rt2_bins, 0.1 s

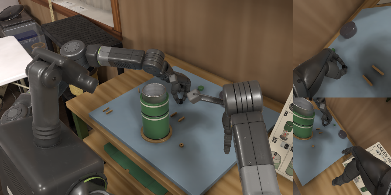R 450 -280 184, -1 0 -100, 88 47 -1, 96, tips 15 -10 123, 24 104 125, 6 105 125, -10 40 66, -21 39 59. L 623 55 39, 0 0 -100, -97 25 0, 4, tips 16 -34 124, 16 -59 125, 6 -45 63, -10 -43 56, -22 -41 51. Base. Camera -84 -587 745, 52 62 -59, 74 -67 -6

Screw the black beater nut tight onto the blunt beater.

0 128 128 128 128 128 128 0 128 128 128 128 128 128 128 128 128 128 128 128 128 128 128 128 128 128 128 128 128 255 128 128 128 128 128 128 128 128 128 128 128 128 128 128 128 128 128 128
